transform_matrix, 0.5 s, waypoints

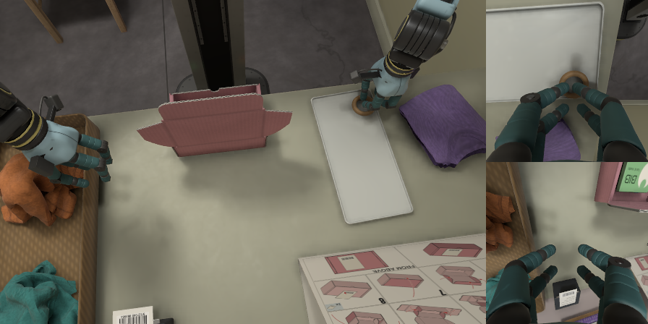R 482 -242 948, 17 26 -95, -4 97 25, 31, tips 18 -23 131, 19 24 131, -19 23 131, -19 -23 132. L 347 370 837, 0 0 -100, -100 1 0, 3, tips 18 15 131, 19 -4 131, -19 -4 131, -19 24 131. Base. Camera 694 28 1507, -33 2 -94, 12 99 -2
right matrix: -0.985 -0.040 0.168 0.482 0.004 0.967 0.256 -0.242 -0.173 0.253 -0.952 0.948; gripper: 0.031; thumb: 0.018 -0.023 0.131; index: 0.019 0.024 0.131; middle: -0.019 0.023 0.131; ring: -0.019 -0.023 0.132
left matrix: -0.006 -1.000 0.001 0.347 -1.000 0.006 0.001 0.370 -0.001 -0.001 -1.000 0.837; gripper: 0.003; thumb: 0.018 0.015 0.131; index: 0.019 -0.004 0.131; middle: -0.019 -0.004 0.131; ring: -0.019 0.024 0.131
base: 0.000 0.000 0.000

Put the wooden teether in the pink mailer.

right matrix: -0.985 -0.041 0.169 0.482 0.004 0.967 0.257 -0.242 -0.174 0.253 -0.952 0.947; thumb: 0.018 -0.023 0.132; index: 0.019 0.023 0.131; middle: -0.019 0.024 0.131
left matrix: -0.007 -1.000 0.004 0.338 -1.000 0.007 0.001 0.368 -0.001 -0.004 -1.000 0.819; gripper: 0.049; thumb: 0.018 0.035 0.131; index: 0.019 -0.037 0.131; middle: -0.019 -0.036 0.131; ring: -0.019 0.036 0.131
